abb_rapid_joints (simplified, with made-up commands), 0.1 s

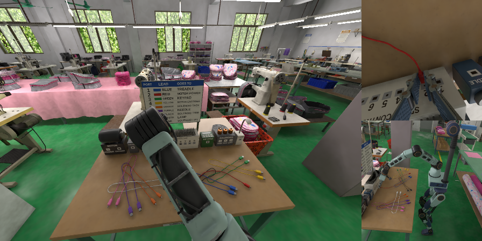R joints -40 52 -31 85 33 31 -2, 665 198 81, 35 1 -94, 0 100 1, 13. Torso joints 366. Base. Head -6 32. Camera 9 125 724, 84 -9 -53, -10 -99 0
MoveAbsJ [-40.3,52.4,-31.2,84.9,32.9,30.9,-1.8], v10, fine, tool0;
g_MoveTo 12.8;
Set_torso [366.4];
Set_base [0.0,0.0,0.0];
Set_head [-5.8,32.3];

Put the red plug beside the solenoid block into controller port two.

MoveAbsJ [-39.5,53.7,-31.0,82.9,32.9,31.2,-1.6], v80, fine, tool0;
g_MoveTo 0.0;
Set_base [-0.2,0.0,0.0];
Set_head [-5.8,32.2];
